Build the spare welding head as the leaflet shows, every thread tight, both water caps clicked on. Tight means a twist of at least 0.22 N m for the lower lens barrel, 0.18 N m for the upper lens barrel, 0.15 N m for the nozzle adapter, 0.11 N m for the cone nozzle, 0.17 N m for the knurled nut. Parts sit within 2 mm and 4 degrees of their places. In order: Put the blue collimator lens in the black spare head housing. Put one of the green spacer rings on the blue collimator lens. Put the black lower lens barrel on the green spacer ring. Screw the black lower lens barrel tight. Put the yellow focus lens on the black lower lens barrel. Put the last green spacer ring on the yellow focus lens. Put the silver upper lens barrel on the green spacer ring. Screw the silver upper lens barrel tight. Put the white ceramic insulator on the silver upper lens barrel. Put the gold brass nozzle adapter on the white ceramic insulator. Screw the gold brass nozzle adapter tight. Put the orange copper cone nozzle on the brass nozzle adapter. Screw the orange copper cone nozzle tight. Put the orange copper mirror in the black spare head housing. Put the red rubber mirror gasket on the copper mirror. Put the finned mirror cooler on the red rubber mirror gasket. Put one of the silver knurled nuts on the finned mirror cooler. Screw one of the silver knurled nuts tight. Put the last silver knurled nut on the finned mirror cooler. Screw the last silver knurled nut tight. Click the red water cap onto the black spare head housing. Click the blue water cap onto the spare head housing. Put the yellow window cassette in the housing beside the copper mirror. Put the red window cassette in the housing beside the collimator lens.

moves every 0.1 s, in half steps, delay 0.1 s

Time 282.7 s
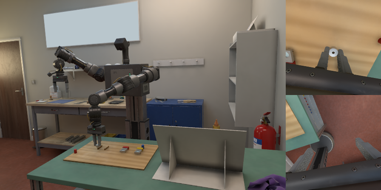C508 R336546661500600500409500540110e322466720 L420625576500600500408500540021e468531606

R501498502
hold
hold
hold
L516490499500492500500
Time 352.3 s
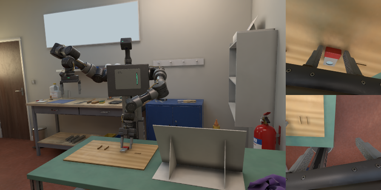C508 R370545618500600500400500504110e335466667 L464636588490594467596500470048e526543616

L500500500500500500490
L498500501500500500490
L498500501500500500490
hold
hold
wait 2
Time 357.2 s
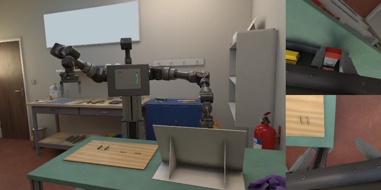C508 R370545618500600500400500504110e335466667 L605629588501594466600500504039e613529663

L498500487
L500500488
L500500488
L501500487
L501500487
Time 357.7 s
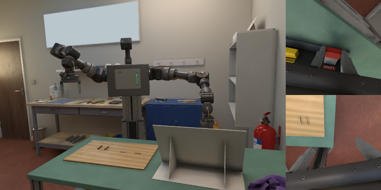C508 R370545618500600500400500504110e335466667 L605629585502594465600500504039e611529660

L501500487
L500500488
L500500488e492494488
L500500488
L501500487
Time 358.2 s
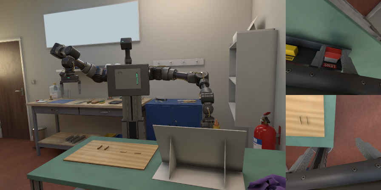C508 R370545618500600500400500504110e335466667 L605629582502594465600500504039e610530658

L500500486
L501500487
L501500487
L500500488
L498500487
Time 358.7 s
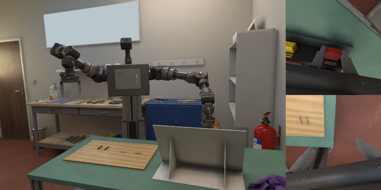C508 R370545618500600500400500504110e335466667 L605629578501594466600500504039e608530655

L500500486
hold
hold
hold
L500500500500500500511
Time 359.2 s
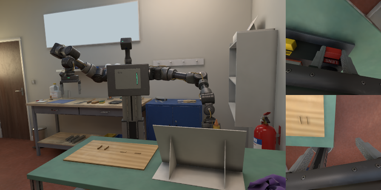C508 R370545618500600500400500504110e335466667 L605629576502594466600500504039e606530653

hold
hold
hold
hold
L499490503
L500478507
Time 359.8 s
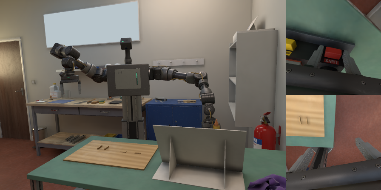C508 R370545618500600500400500504110e335465667 L605629576502594466600500504050e606530653

L500454512
L500430519
L499406520
L500398522
L499402520e522452534
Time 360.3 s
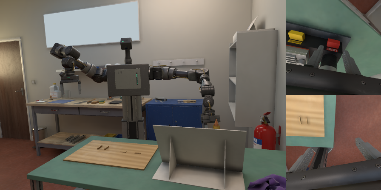C508 R370545618500600500400500504110e335465667 L605614580502594465600500504050e611524658

L499416517
L499436513
L500458507
L501476504
hold
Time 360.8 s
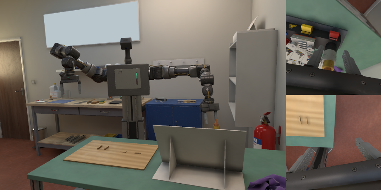C508 R370545618500600500400500504110e335465667 L605597583502594465600500504050e615516665

hold
hold
L499514498
L501530497500500500482
L499558496
L501578494500500500463
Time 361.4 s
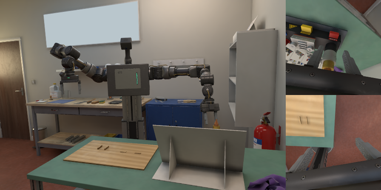C508 R370545618500600500400500504110e335465667 L605599583502594466600500504050e615516664

L501596494
L501602494e484540475
L501592497e484536479
L499576498e485534481
L498556501e488528486
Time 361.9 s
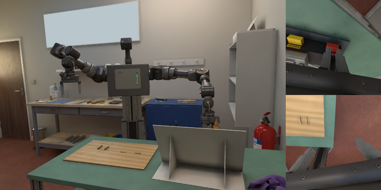C508 R370545618500600500400500504110e335466667 L605621582502594466600500504013e611525659

L498536501
L501518502
hold
hold
hold
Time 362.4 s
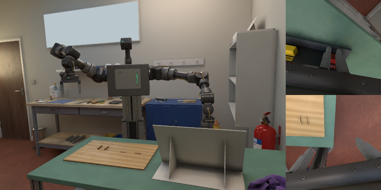C508 R370545618500600500400500504110e335466667 L605630582502594466600500504013e609529657

L499500498
L499500496
L500500493
L500500493
L500500493
hold
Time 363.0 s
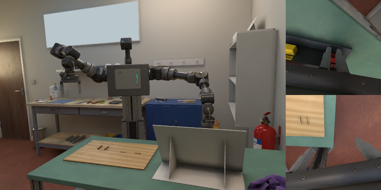C508 R370545618500600500400500504110e335466667 L605630580502594466600500504013e609529656

L499498496
hold
L499498496
L500500500
hold
hold
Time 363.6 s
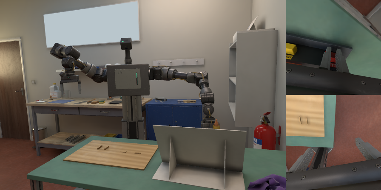C508 R370545618500600500400500504110e335466667 L605629580502594466600500504013e608530655

hold
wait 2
L498492516
L499480532500500500518
L499448539
L500418533501500502540
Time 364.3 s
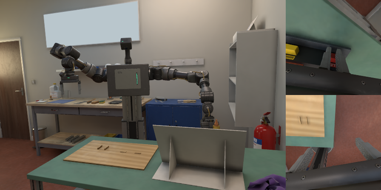C508 R370545617500600500400500504110e335466667 L605627584502594466600500504017e610528658

L500394522500500500540
L499392513500500500540
L497394507500500500527
L498406504
Re500500500 L498426501e504468509
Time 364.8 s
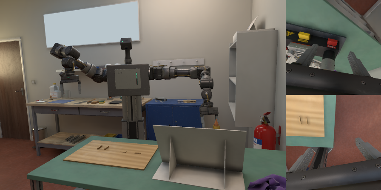C508 R370545618500600500400500504110e335466667 L605603588502594465600500504080e616519669

L500448500
L500472500
hold
hold
hold
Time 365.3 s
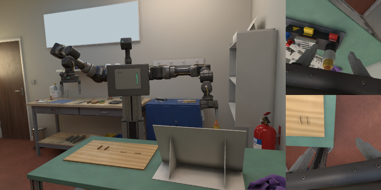C508 R370545618500600500400500504110e335466667 L605594588501594465600500504080e617515670

hold
hold
hold
hold
hold
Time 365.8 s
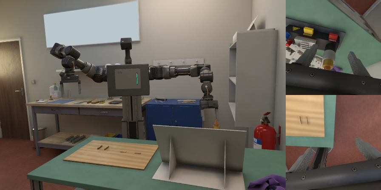C508 R370545618500600500400500504110e335466667 L605594588501594466600500504080e617515670

hold
hold
hold
hold
hold
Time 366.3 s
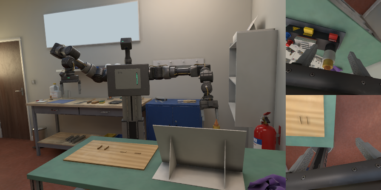C508 R370545618500600500400500504110e335466667 L605594588501594466600500504080e617515670

done
